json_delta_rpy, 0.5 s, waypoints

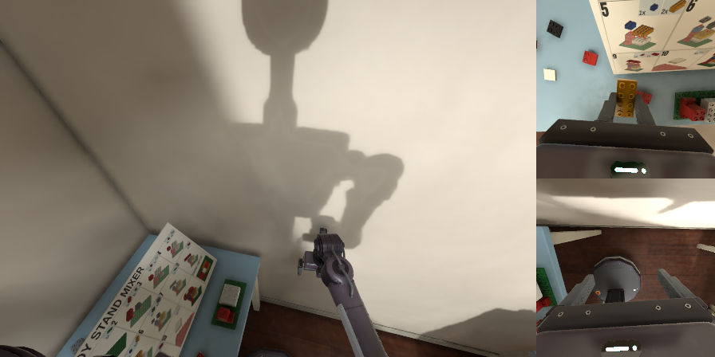R 421 -139 148, 0 0 -100, 0 -100 0, 110. L 101 286 140, 3 15 -99, 97 -23 0, 30. Base. Camera 135 10 872, 73 7 -68, 10 -99 0

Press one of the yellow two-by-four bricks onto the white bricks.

{"right": {"position": {"x": 0.0, "y": -0.2, "z": -0.1}, "rotation": {"roll": 0.1, "pitch": -0.1, "yaw": 0.0}}, "left": {"position": {"x": 176.5, "y": -83.4, "z": -21.8}, "rotation": {"roll": 0.2, "pitch": 0.0, "yaw": 6.9}, "grip": 0.17}}
